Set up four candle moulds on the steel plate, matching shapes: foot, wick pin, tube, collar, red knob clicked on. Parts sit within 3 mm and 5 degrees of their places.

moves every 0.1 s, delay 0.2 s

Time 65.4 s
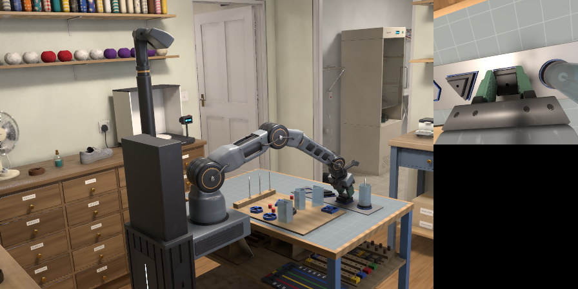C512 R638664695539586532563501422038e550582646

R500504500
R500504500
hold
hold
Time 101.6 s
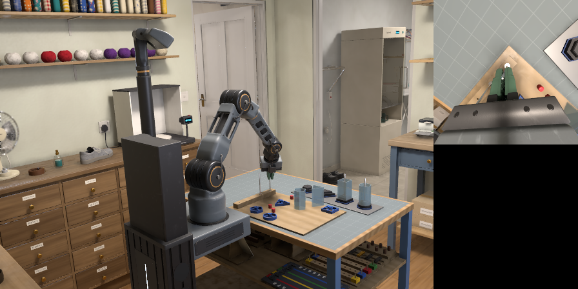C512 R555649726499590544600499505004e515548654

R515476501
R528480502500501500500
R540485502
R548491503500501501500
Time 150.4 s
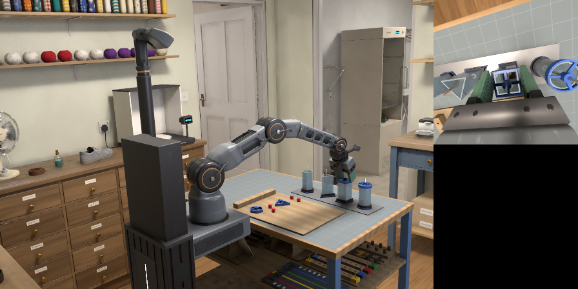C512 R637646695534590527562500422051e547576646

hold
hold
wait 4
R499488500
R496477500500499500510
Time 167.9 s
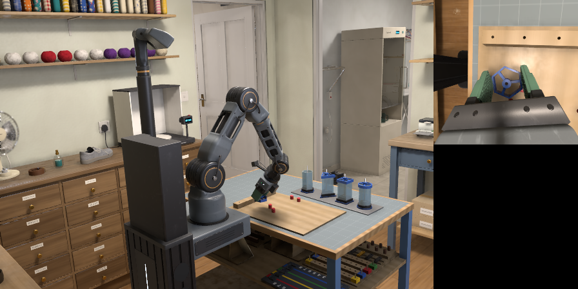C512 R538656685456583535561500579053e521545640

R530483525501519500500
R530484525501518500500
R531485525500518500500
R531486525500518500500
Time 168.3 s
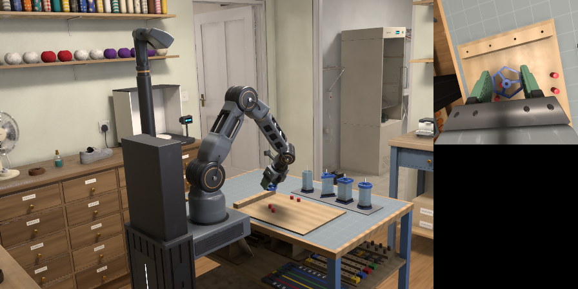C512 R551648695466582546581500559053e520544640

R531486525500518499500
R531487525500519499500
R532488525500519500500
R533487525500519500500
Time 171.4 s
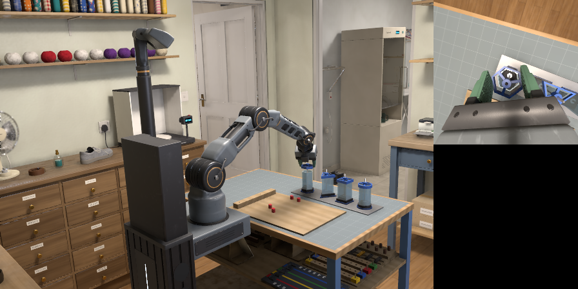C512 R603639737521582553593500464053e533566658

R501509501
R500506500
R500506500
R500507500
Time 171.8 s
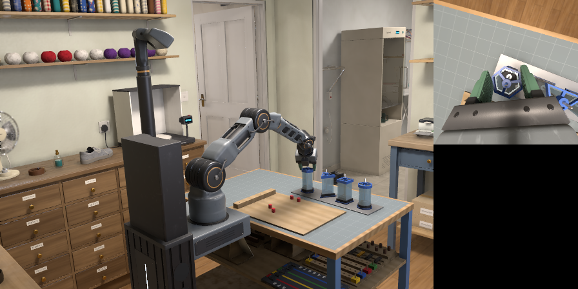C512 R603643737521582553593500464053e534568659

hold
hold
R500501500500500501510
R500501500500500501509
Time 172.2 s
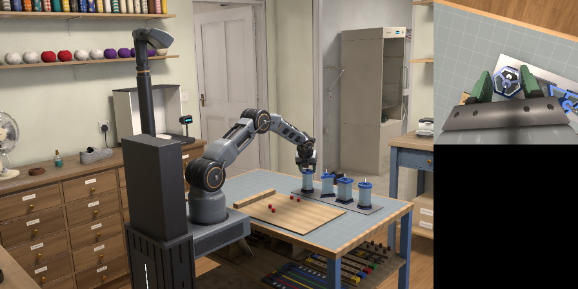C512 R603645737521582553593500464053e534569659

hold
hold
hold
hold
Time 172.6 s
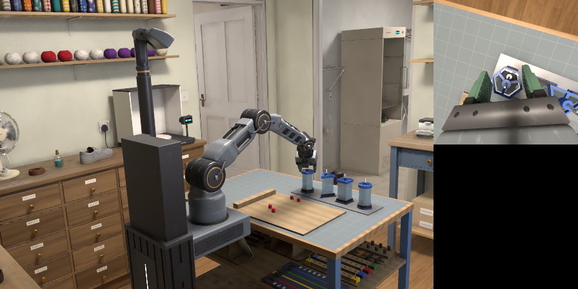C512 R603646737520582553593501464062e534569659

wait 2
R500490499
R498480498500500500466
R494477494500497499500
R489480489500494499500
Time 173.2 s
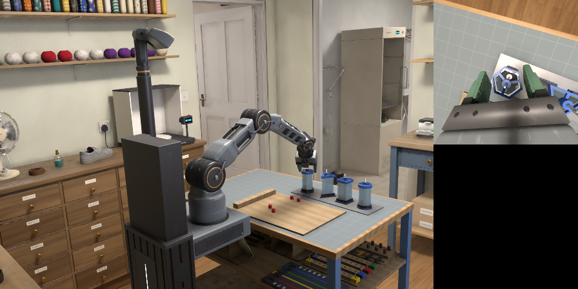C512 R603644737520582553593501464062e534569659

R481489480500491500500
R473498472500488500500
R469508468500485500500
R467516467500484500500
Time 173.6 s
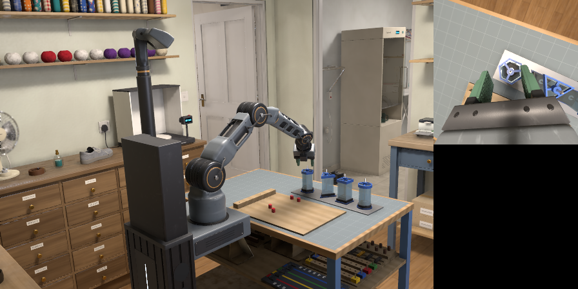C512 R598636732517582555596500471050e530560654

R470524469500485500500
R472530471500486500500
R479535478500490500500
R486537485500493501500
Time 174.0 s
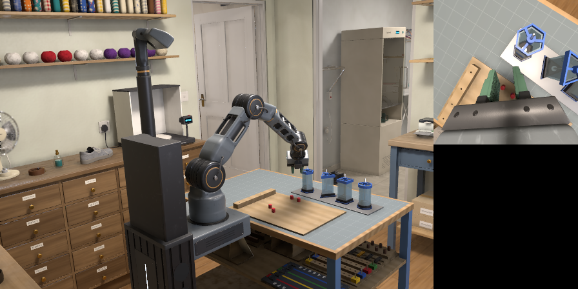C512 R583644717504582557600499495028e527552647

R492531492500496501500
R497522497
R499513499
R500506500
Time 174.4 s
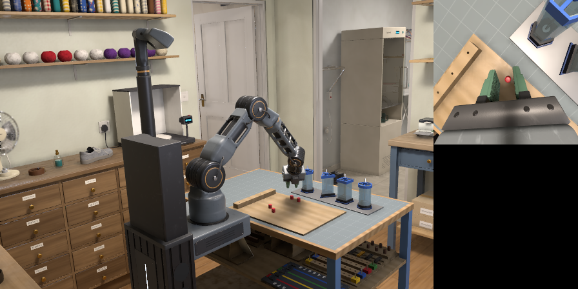C512 R578657711498582558600500504028e530555648

hold
hold
hold
R501508500
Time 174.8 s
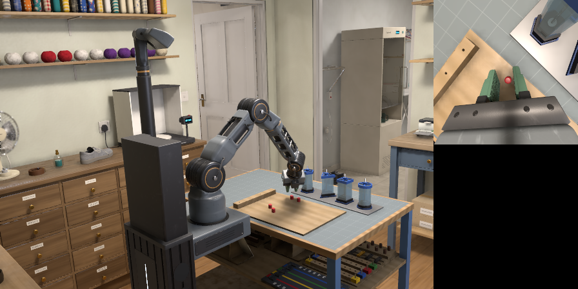C512 R578660711498582558600500504028e531557649

R501515499
R501518499
R500515500
R500510500500500499500
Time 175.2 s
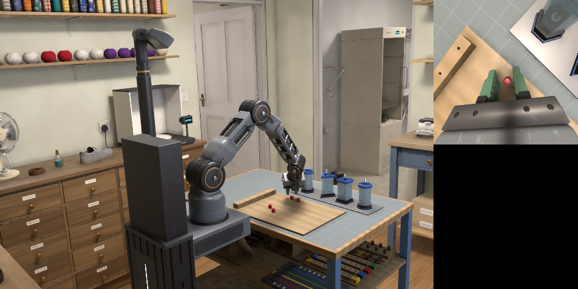C512 R578665711498582557600500504028e533560650

hold
hold
hold
R500500501500500500472
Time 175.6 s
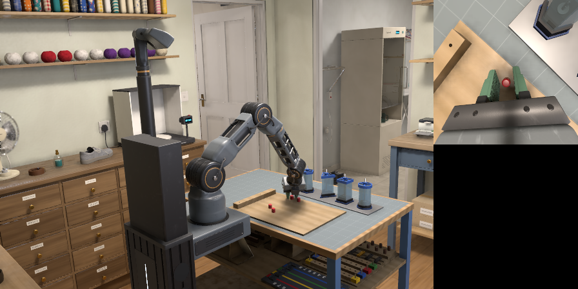C512 R578668711498582557600499504028e534561651

hold
R500500500
hold
hold
hold
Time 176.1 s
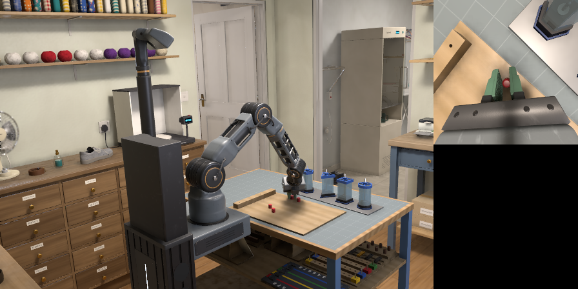C512 R578668711498582557600499504016e534561651

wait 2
R501489501
R502476502
R507464507
R514458513
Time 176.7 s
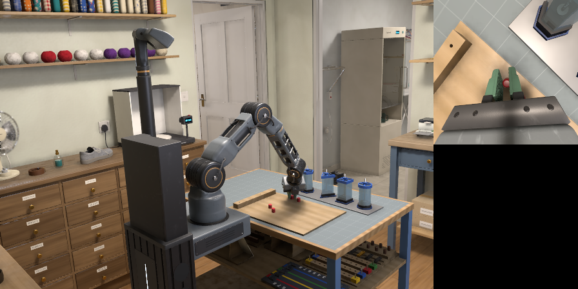C512 R578667711499582558600499504015e534561650

R521456519
R524458523500499500500
R527462526
R529465527
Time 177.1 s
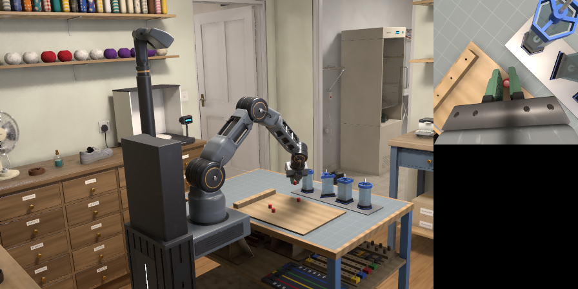C512 R584649716499582557600499504015e530556648

R528470526
R525477524
R518492518
R512503512
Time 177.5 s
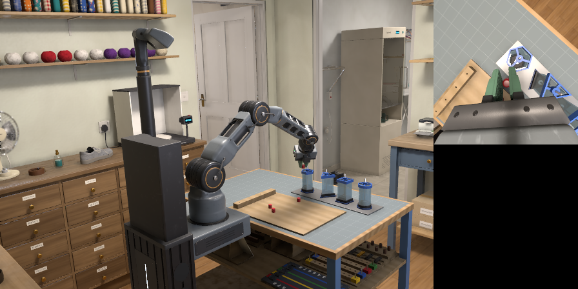C512 R597633728498582557600499505015e534563653

R506506506
R503504502
R501502500
hold
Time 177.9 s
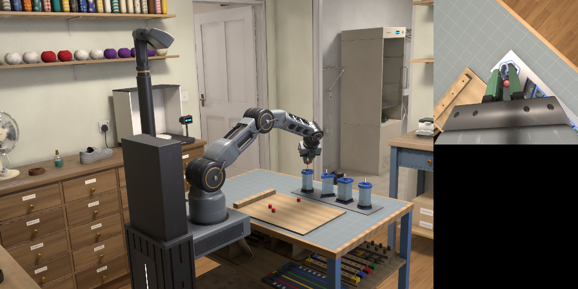C512 R601633733498582557600499505015e537568655

hold
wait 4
R500500501
R500500503
R500500505
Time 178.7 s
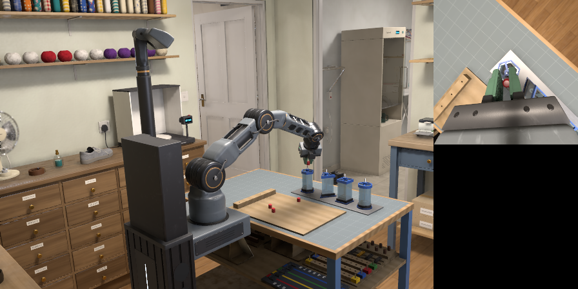C512 R601634733498582558600499505015e537568655

R500501506
R500501506
R500501506
R500502505
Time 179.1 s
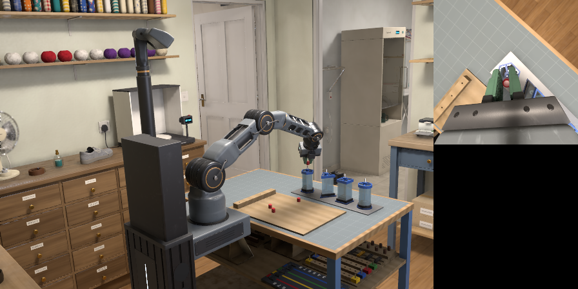C512 R601634735498582558600499505015e537570656

R500502504
R500503502
R500504501
R500505500
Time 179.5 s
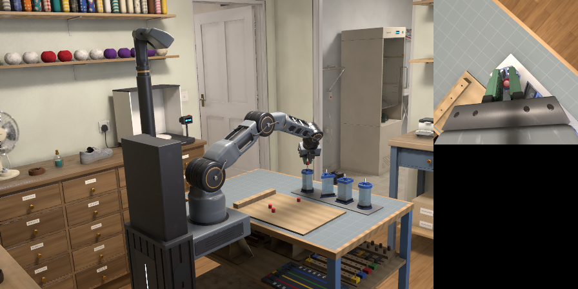C512 R601635737498582558600499505015e538572657

R500505500
R500505500
R500506500
R500506500
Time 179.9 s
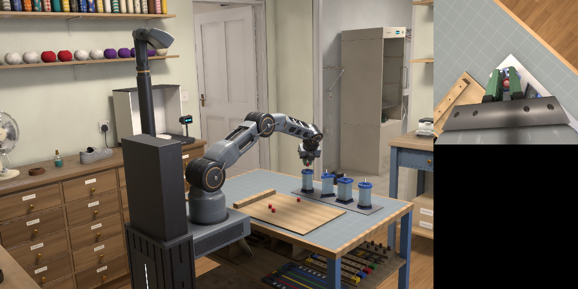C512 R601637737498582558600499505015e538572658

R500506499
R500508500
R500510500
R500513500
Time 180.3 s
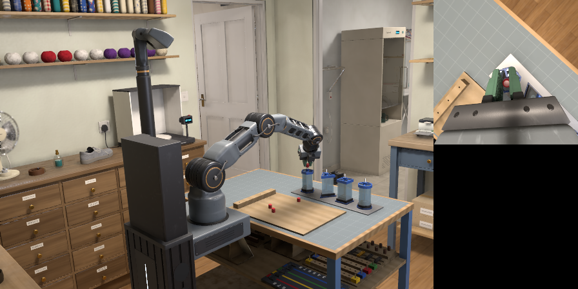C512 R601638737499581558600498505015e538573658

R500514500
R500516501
R500501501
hold
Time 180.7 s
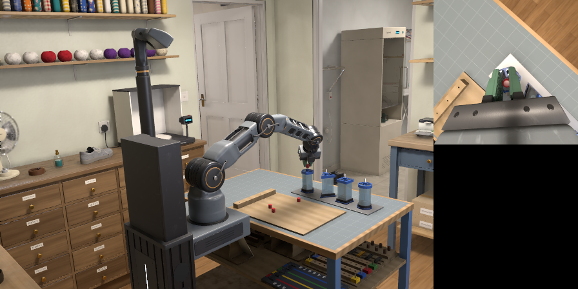C512 R601638737499581559600498505015e538573658

hold
hold
hold
hold
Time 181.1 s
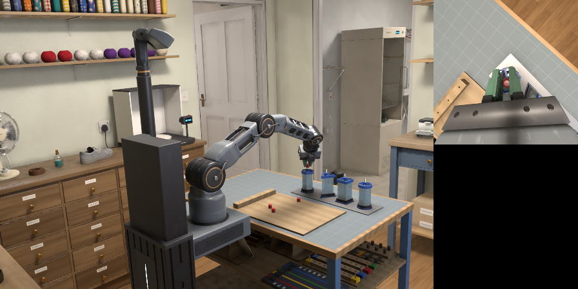C512 R601638737498582558600499505015e538573658

R500497500
R500494500
R500494500
R499498500
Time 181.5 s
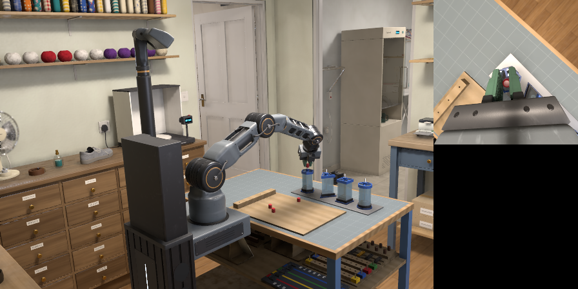C512 R601638737498582558600499505015e538573658

R500504500
R500509500
R500512500
R500513499
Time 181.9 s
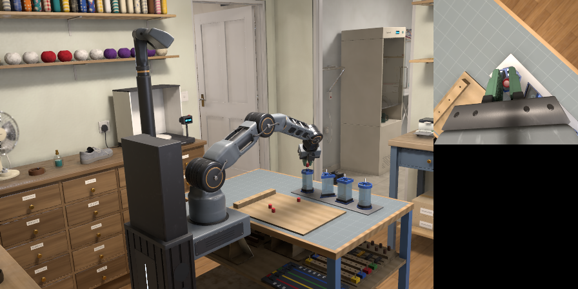C512 R601638737498582558600499505015e538573658

R500516500
R500517500
R500510501
R500503501498500501511
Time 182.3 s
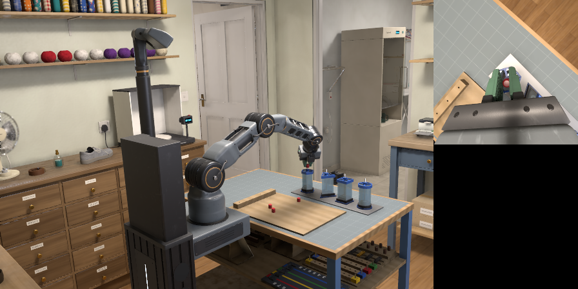C512 R601638737499581559600498505015e538573658

R500502501
hold
hold
hold
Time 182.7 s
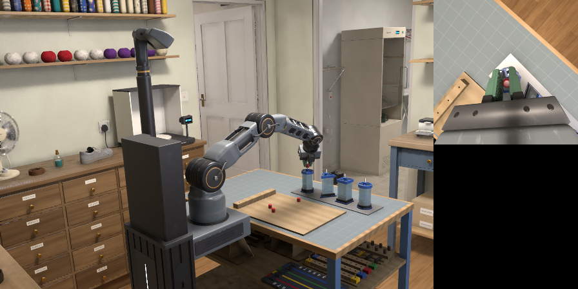C512 R601638737498582557600499505019e538573658

hold
R500499500
hold
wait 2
R499490499
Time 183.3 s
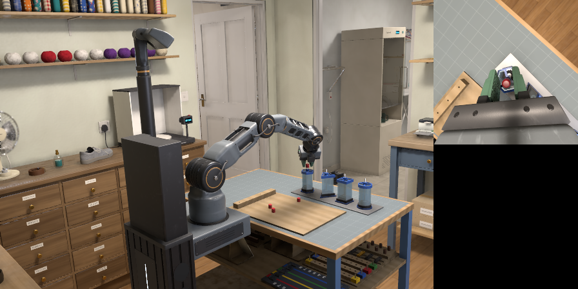C512 R601639737498582557600499505026e538573658

R497481497500499500503
R489479490500498500500
R481485481500498501500
R471494472500497501500
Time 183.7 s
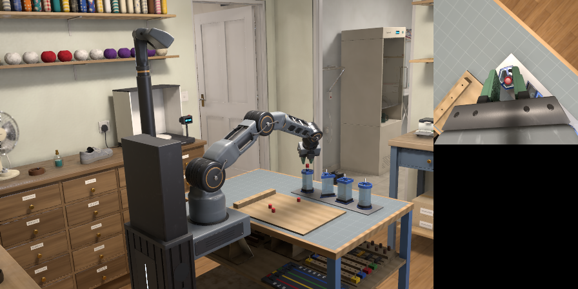C512 R600633736498582557600499506026e537571657

R464503465500496500500
R462509463500495500500
R462513462500495500500
R462516463500496500500
